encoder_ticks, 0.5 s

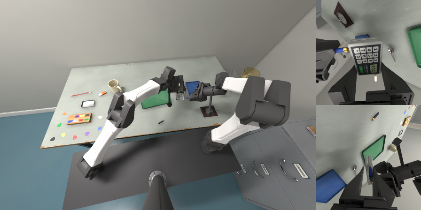R joints -25 4 129 32 40 2, 353 -291 150, 46 62 -63, 13 65 75, 24. L joints 49 62 47 17 73 37, 439 -256 133, 29 -77 -57, 47 63 -62, 65. Camera 19 -12 729, 49 -9 -87, -18 -98 0
1767,2099,3516,2413,2508,2072,24,2611,2758,2584,2240,2884,2470,65

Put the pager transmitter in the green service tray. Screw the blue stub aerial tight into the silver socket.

1834,1987,3557,2406,2529,1444,24,2611,2757,2584,2240,2884,2470,55
